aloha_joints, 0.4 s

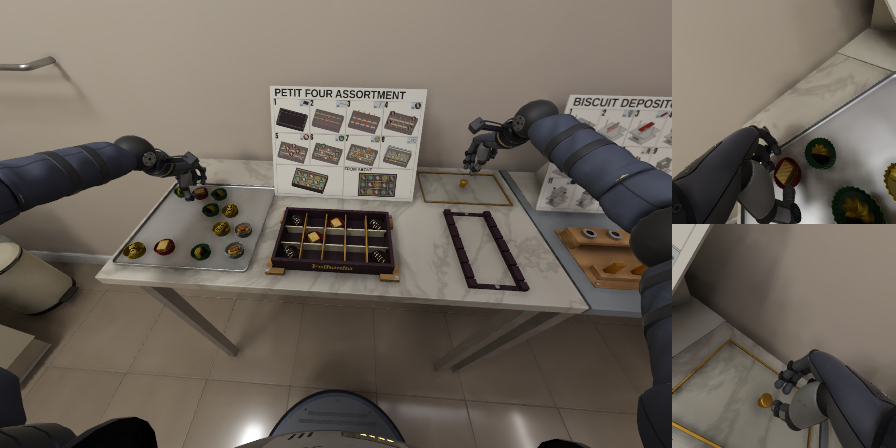R joints 84 42 -78 54 72 -57 16, 741 -377 77, 1 0 -100, 100 -3 1, 14, tips 15 32 124, 24 62 125, 7 61 125, -10 40 66, -21 39 59. L joints 98 56 -116 70 89 -38 20, 669 439 20, 0 0 -100, -100 -3 0, 29, tips 16 -16 107, 17 -77 108, 6 -44 74, -10 -41 66, -21 -39 60. Torso joints 630. Base. Head 2 48. Camera 129 3 490, 67 3 -74, 4 -100 0
[1.714, 0.981, -2.033, 1.224, 1.546, -0.655, 0.357, 0.30, 0.016, -0.016, 0.107, 0.017, -0.077, 0.108, 0.006, -0.044, 0.074, -0.010, -0.041, 0.066, -0.021, -0.039, 0.060, 1.459, 0.732, -1.363, 0.945, 1.260, -0.997, 0.274, 0.15, 0.015, 0.032, 0.124, 0.024, 0.062, 0.125, 0.007, 0.061, 0.125, -0.010, 0.040, 0.066, -0.021, 0.039, 0.059, 0.630, 0.000, 0.000, 0.000, 0.039, 0.837]

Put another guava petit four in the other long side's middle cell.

[1.720, 0.968, -2.083, 1.216, 1.566, -0.614, 0.363, 0.30, 0.016, -0.016, 0.107, 0.017, -0.077, 0.108, 0.006, -0.044, 0.073, -0.010, -0.041, 0.066, -0.021, -0.039, 0.060, 1.459, 0.733, -1.363, 0.946, 1.260, -0.996, 0.275, 0.15, 0.015, 0.032, 0.124, 0.024, 0.062, 0.126, 0.007, 0.061, 0.125, -0.010, 0.040, 0.066, -0.021, 0.039, 0.059, 0.630, 0.000, 0.000, 0.000, 0.039, 0.837]
